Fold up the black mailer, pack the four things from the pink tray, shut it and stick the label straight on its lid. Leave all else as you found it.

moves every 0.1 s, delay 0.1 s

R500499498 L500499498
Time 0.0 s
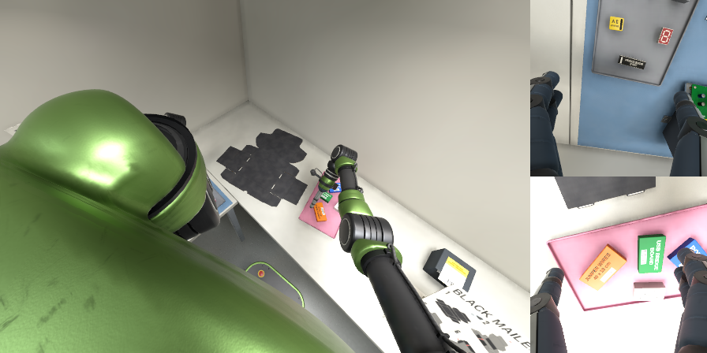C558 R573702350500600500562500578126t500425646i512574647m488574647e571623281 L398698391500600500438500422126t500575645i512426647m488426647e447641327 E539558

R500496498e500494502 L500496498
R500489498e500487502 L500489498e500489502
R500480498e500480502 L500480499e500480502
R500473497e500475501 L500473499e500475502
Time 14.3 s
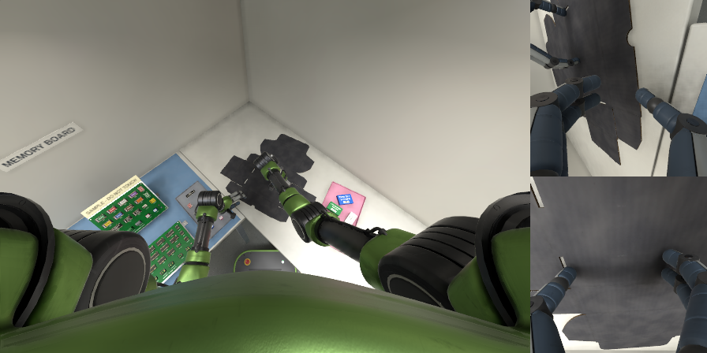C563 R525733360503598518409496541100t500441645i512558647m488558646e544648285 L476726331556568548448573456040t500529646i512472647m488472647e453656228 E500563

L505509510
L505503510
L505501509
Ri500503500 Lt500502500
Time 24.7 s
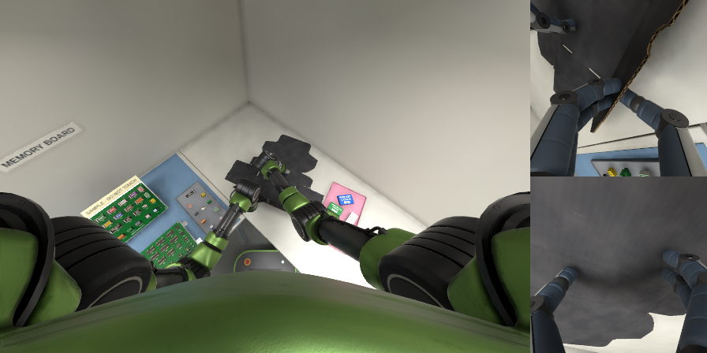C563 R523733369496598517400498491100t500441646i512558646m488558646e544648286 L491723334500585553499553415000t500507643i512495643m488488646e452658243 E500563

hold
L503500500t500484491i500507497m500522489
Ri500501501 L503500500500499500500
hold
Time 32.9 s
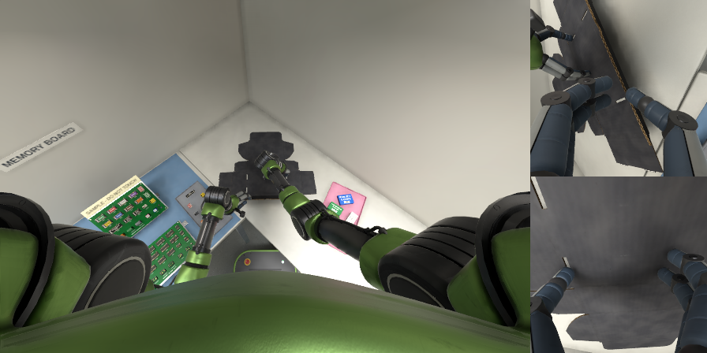C563 R522733370496598517400497491103t500439645i512563646m488554647e544648287 L483716327553572545453569445015t500517645i512484646m488485646e449656227 E500563

Rt500503501 L478515497508534501500t500498500i500503500m500503500
Rt500505501 L478517500504533502500t500497499i500503499m500503499
Rt500506501i500498501m500499500 L478518502502534502500t500491497i500507498m500507498
Rt500507501i500497501m500498500 L478519502500534502500t500499500i500499500m500500501
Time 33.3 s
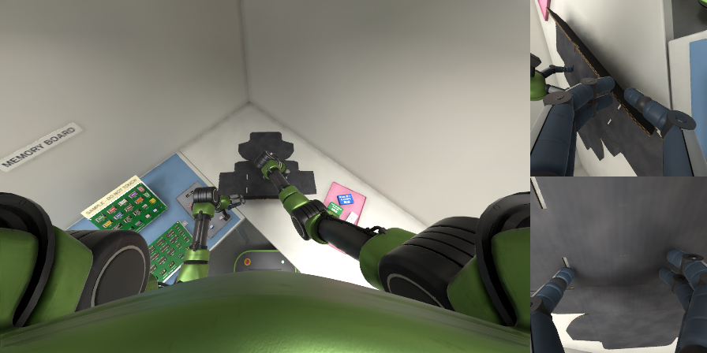C563 R522733370495598517400497491103t500438645i512562646m488556647e544648287 L476721325567569527436573474010t500515644i512487646m488487646e453656229 E500563

L478519503500535502500t500496499i500503499m500503499
L478520504499535502500t500501501i500501500m500501500
Rt500506501i500497501 L480519504500533502500t500499500m500503499
Rt500505501i500498501m500501500 L486513503500523502500t500499500i500502500
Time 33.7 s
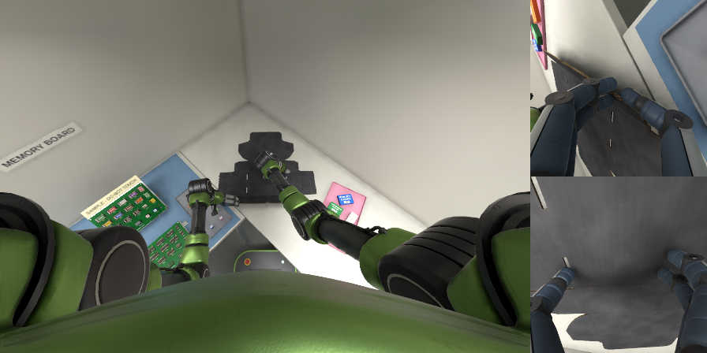C563 R522733370496598517400497491102t500439645i512563646m488554647e544648287 L469727326572570498430572502006t500511644i512490645m488487646e454658241 E500563

Rt500504501 L492507501t500498499m500506498
Ri500499501m500502500 Lt500497499i500502500
Rt500503501 L499500499500501501500t500496498i500502499m500508497
Lt500495498i500503499m500509497
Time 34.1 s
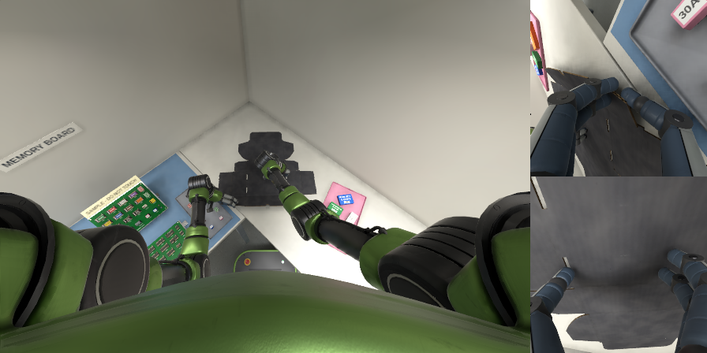C563 R522733370496598517400497491103t500439645i512563646m488555647e544648286 L466730326570571487431571513006t500511644i512492645m488485647e453658248 E500563

Rt500505501i500498501m500499500 Lt500495498m500510497
Rt500506501i500497501 Lt500494498i500503499
Rt500507501m500498500 Lt500494497m500511496
Lt500494497i500502499
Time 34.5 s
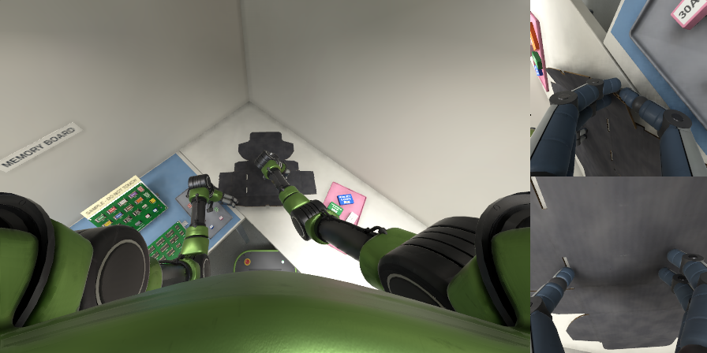C563 R522733370495598517400497491103t500439645i512563646m488555647e544648286 L466730326570571487431571513003t500509643i512494644m488485647e453658248 E500563

Lt500494497i500502499m500512495
Rt500505501 Lt500493497i500502499m500513495
R499505498i500498501m500501500 L499500500i500503499
Rt500504501 L498499500t500494497i500501499
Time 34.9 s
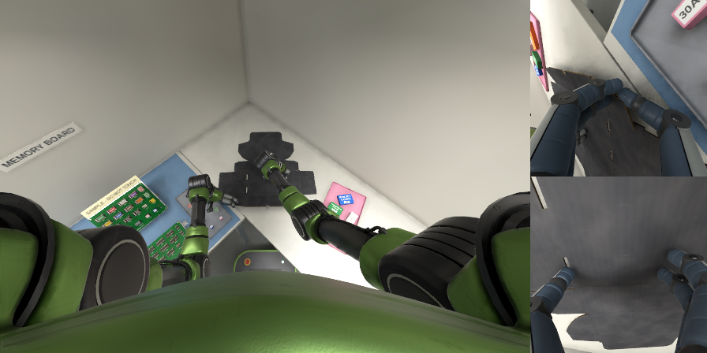C563 R522733370496598517400497491102t500439645i512563646m488554647e544648286 L466730326570571487431571513000t500508643i512496643m488485647e453658248 E500563

Ri500499501m500502500 L497497500t500496498i500499500m500511496
Rt500503501 L495494500t500499499i500496501m500508497
L493491500t500507502i500490503m500501499
Rt500505501i500498501m500499500 L490488500500498500500t500511503i500487504m500497500
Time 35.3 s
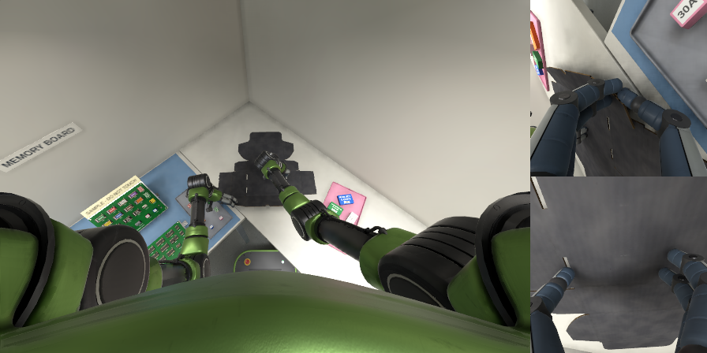C563 R522733370495598517400497491103t500439645i512563646m488555647e543648286 L465729326570571487431571513001t500508643i512495643m488486647e452658248 E500563

Rt500506501i500497501m500498500 L489486499500496500500t500511503i500488503m500496500
Rt500508501i500496501m500497500 L488485497500492500500t500510501i500491501m500493500
L488485492500487500500t500506500i500494500m500495500
Rm500499500 L489488483500478500500t500504500i500495500m500495500
